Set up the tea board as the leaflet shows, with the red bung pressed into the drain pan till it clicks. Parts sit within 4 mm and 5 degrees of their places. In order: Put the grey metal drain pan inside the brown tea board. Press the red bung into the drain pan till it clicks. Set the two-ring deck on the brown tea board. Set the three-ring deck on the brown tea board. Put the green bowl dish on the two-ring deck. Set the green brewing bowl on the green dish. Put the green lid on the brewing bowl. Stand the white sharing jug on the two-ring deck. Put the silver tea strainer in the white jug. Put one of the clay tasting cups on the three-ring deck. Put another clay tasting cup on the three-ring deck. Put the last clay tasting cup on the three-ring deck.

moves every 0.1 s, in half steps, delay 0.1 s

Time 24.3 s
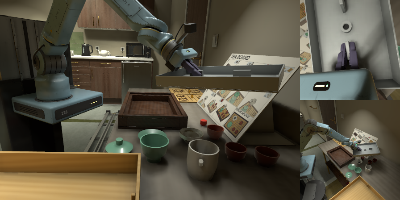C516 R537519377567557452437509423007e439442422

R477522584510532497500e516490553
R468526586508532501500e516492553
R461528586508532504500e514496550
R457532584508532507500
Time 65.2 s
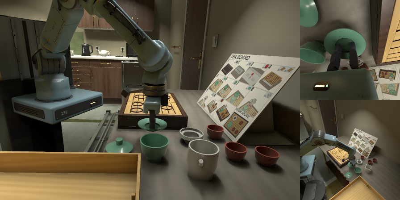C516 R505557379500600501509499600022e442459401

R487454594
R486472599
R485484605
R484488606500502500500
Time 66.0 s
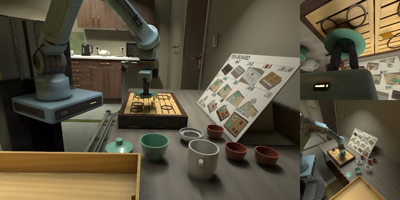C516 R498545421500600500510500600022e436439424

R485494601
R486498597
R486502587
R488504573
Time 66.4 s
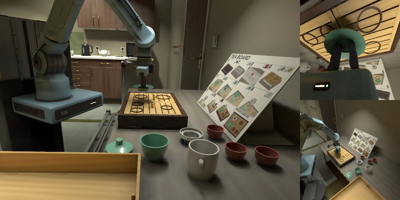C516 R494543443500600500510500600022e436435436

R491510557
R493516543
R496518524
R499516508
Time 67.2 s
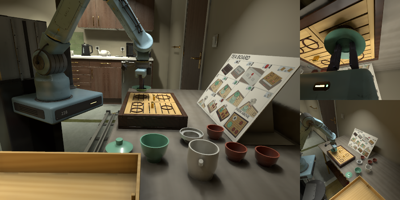C516 R491548457500600500509500600022e439436443

hold
R500500500
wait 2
R499510498e507506489
R499522498e514512489
R499526498e516512495
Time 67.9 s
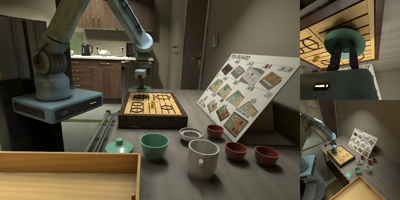C516 R491549457500600500510500600022e440436442

R500524500e514512499
R500520500e513510500
R500516500e511508501
R500510500e508504501
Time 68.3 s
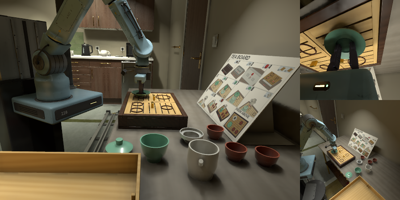C516 R491554457500600501509500600022e444439441

R500508500e506504501
Re503502500
R500502500501500502500
hold
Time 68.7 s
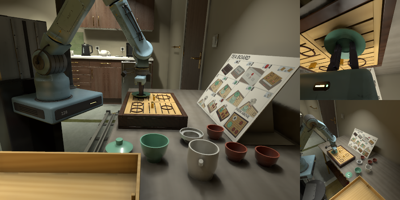C516 R491556457500600500510500600022e445440441

hold
R500502500500500500492
hold
hold
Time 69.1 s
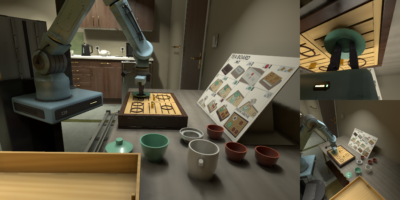C516 R491556457499600501510499600021e445440441

R500502500
hold
R499502498
R498498494
R498482494500500500503
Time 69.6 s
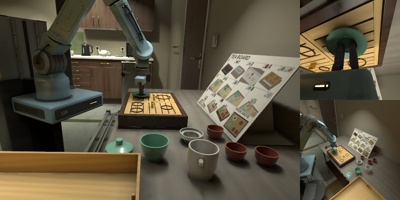C516 R491556457499600501509499600014e445440441

R501464492
R505460464502502499500
R506468429504502499500
R507482408506502501500
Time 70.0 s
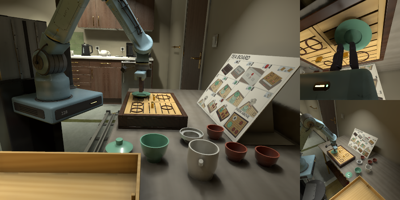C516 R492549451500600502510499599017e440437439

R510492399
R511500400504502499500
R510502399504504499500
R509504397504504499500
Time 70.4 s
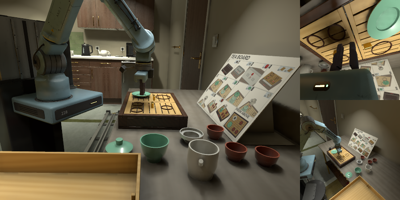C516 R494547429500600505512495599017e436438426

R511504400504504499500
R510504399504504499500
R509504397504504499500
R508504400504502499500
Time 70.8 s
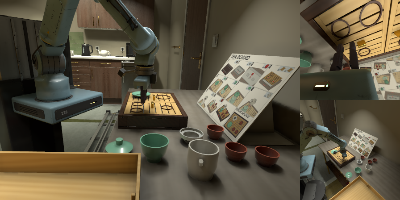C516 R496548407500600509515491599017e435444414

R510504396504502499500
R510504399504504499500
R510504401504504499500
R508504400504504499500
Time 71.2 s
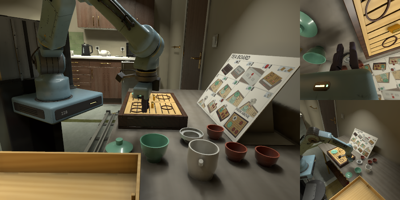C516 R499549384501599513517487598017e434452402

R510506396504504499500
R510504399504502499500
R510504401504502499500e507564454
R508504413e509564460
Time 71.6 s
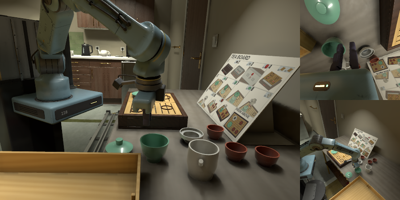C516 R501550362502599516519484597017e436463391

R509504420502504499500
R508502435502504499500
R506502449503502500500
R503502465
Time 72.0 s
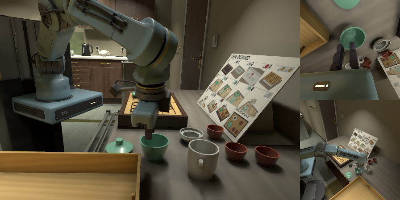C516 R503550346503598518521482596017e439477384

R502502476
R500500487499500498500
R501502494
R502500499
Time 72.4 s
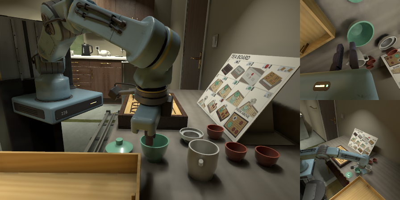C516 R504551341503598519521481596017e441483382

hold
hold
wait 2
R502516503
R502534506
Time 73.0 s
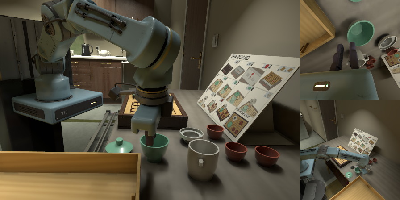C516 R504551341503598519521481596017e441483382

R502540506502500499500
R502532503
R501526502
R501520502
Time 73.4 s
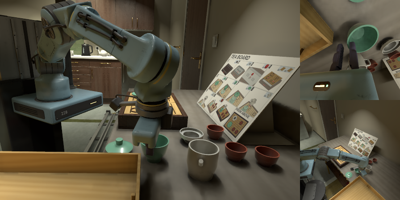C516 R504558342503598519521481596017e441486381

hold
hold
R500500500
hold
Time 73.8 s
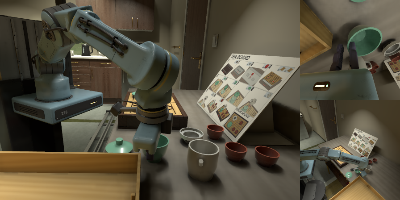C516 R504561342504598519521481596017e441487381

R500500500500500500484
hold
hold
hold
hold
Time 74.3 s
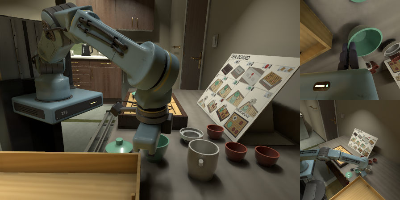C516 R504561342504598519521481596004e441487381

hold
hold
hold
R500498500
R500484500
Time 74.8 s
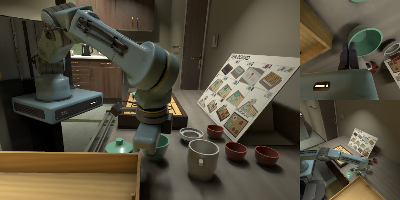C516 R504561342503598519521481596003e441487381

R500466503
R498446517
R496436534
R492440562
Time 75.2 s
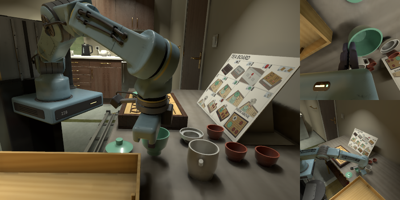C516 R504554343504598519521481596003e440482383

R488456585
R486470597
R487478601
R487482604e475436540
